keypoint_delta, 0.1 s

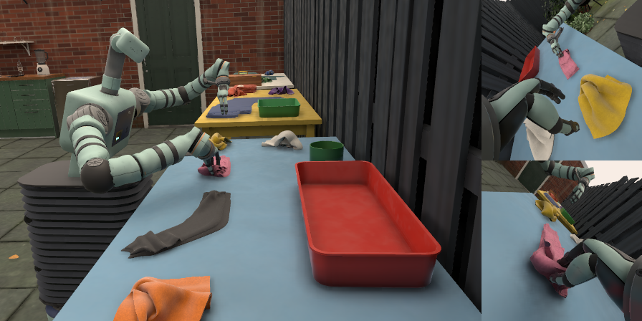R -108 401 1253, 11 94 32, 30 -34 89, 6, tips 11 24 106, 18 41 105, 3 44 106. L -89 273 1688, 0 100 0, -16 0 99, 50, tips 13 -8 105, 18 -71 105, 3 -71 105. Base. Camera 425, -1 29 96, 100 4 0

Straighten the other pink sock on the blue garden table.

R502496503500501498496506488t502518495i499492496m500494497 L500500500501500495499500504t500500500i500500500m500500500 B500500500
